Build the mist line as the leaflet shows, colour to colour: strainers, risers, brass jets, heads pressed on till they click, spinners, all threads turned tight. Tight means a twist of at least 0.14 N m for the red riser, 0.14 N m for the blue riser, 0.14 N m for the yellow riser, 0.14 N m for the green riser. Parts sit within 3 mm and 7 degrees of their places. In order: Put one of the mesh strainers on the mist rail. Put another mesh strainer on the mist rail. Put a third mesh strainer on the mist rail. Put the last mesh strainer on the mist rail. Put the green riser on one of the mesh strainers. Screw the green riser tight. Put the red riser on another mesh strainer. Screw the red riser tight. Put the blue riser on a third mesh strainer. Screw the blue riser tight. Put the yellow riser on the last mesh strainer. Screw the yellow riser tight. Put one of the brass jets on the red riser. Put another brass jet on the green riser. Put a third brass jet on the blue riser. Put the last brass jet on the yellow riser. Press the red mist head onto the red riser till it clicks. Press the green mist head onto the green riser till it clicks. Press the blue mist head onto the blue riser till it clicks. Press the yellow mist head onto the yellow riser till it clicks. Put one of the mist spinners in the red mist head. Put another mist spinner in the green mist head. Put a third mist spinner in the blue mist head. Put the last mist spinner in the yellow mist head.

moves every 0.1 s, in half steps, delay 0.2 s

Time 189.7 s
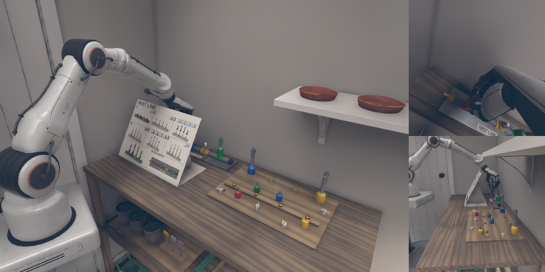C524 R470636559501600499560501580023t521544677i534588678m509588678r486557594l469555584e414530443

R500498498502468500500
R500496498502466500500
R500496498502464502500
R501496496502460502500
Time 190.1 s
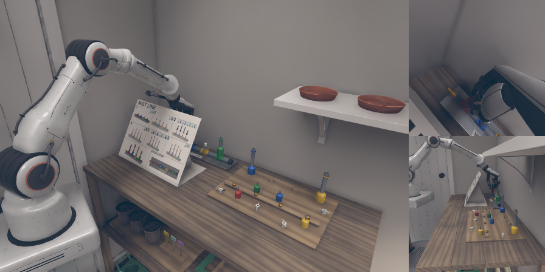C524 R471636559501600499534501594023t521544677i534588678m509588678r486557594l469555584e418531442

R501498496502460502500
R498498498502472502500
hold
hold
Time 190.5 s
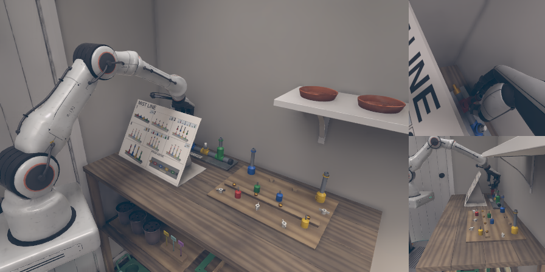C524 R471635559501600499507501600023t521544677i534588678m509588678r486557594l469555584e422535443

hold
hold
hold
hold
R500496498500502500500t500505500i500497500m500496500
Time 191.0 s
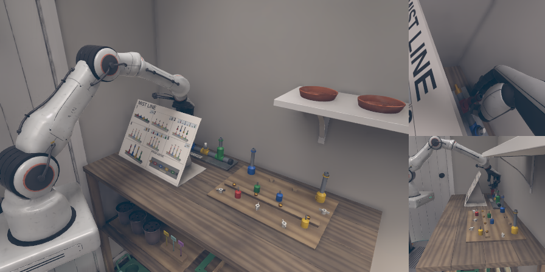C524 R471636559500600499504501600023t521544677i534588678m509588678r486557594l469555584e423535443

R500498498500504500500i500496500
R498498498502504500500t500505500i500496500m500495500
R499498496502504500500t500505500i500496500m500495500
R501496496500504498500t500505500i500496500m500495500
R500496498500504500500t500501500i500496500m500495500
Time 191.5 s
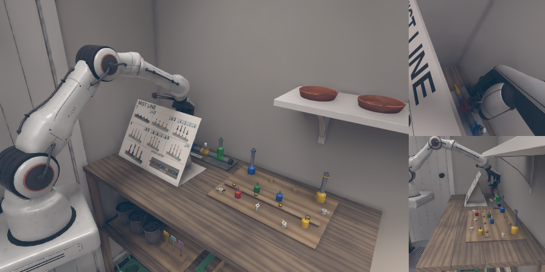C524 R471636559499600500507500600012t521550677i534584678m509583678r486557594l469555584e422534443

R498498498500506500500t500499499i499500500m500495500
R498498498500506500500t500505499i499499500m500500499
R498498498500504500500t501512497i499497499m500499498r499501497l501500498
R498498498500504500500t501514496i499495498m500497498r500500496l501501496
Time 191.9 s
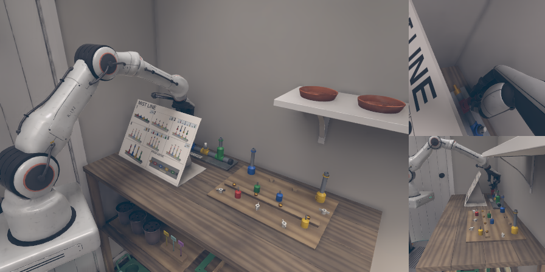C524 R471635559500600500511500599008t521550677i534582678m509578678r486557594l469555584e422534443

R500498498500504500500i499495498m500496498r500500496
R500496498500506500500t502513496i499494498m500495498r500500496l501501496
R500496498500520498500t502514496i499493498m500494498r500500496l501501497
R498498498500536498500t502515495r500501496l501501497
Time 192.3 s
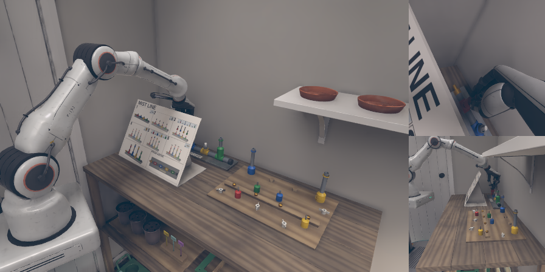C524 R471636559499600500514500599006t521553676i533581678m509578677r486557589l470556580e421533443

R498498500500540500500m499494497r500501496l500501497
R498498500500538500500r499501496l500501497
R498498500500536498500
R500498500500534498500r499501497l500501497
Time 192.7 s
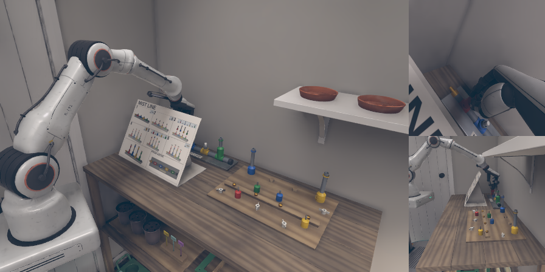C524 R471636559499600500535500594005t520553676i534580678m509578677r486558585l470558576e418531442

R500498500498536498500
R500498500498540498500t504515495m500495498r500502498l500501498
R500498500498546498500
R500498500498552498500
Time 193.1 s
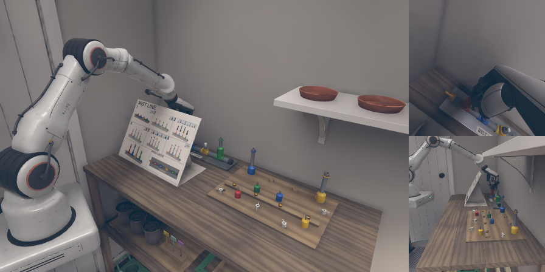C524 R470636559499600500562501579004t519553676i534580678m508578677r486559581l469559573e413530443

R500498500498566498500t505515496r500502499
R502498500498582498500
R502498500498584498500
R502498500498578498500
